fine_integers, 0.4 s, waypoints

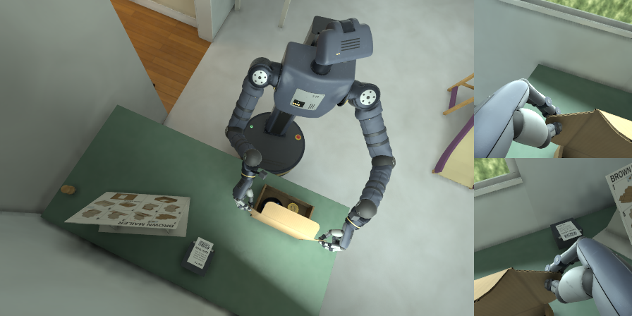R 623 -144 980, 52 53 -67, 71 -70 0, 0, tips 14 40 124, 25 49 125, 7 53 126, -10 41 58, -21 41 53. L 692 184 980, 26 -69 -67, -94 -35 -1, 0, tips 14 -38 123, 24 -48 125, 7 -51 125, -10 -41 57, -22 -42 51. Base. Camera 719 -230 1981, -29 -1 -96, -22 97 5
62290,-14391,97998,-24077,-10138,-10806,0,1350,3997,12377,2471,4913,12537,716,5318,12637,-958,4102,5753,-2146,4081,5252,69217,18402,97953,20643,-14372,9237,0,1392,-3788,12323,2373,-4778,12479,709,-5127,12456,-984,-4114,5680,-2156,-4151,5138,0,0,0

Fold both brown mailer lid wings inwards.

60751,-13258,97797,-25667,-6643,-12444,0,2112,7406,10471,1815,3163,11694,400,3163,11279,-1037,4272,5559,-2143,4167,5077,67352,17983,97725,22664,-11233,10946,55,1946,-7041,10656,1823,-3100,11590,413,-3343,11361,-1023,-4245,5570,-2134,-4186,5050,2,-1,-3
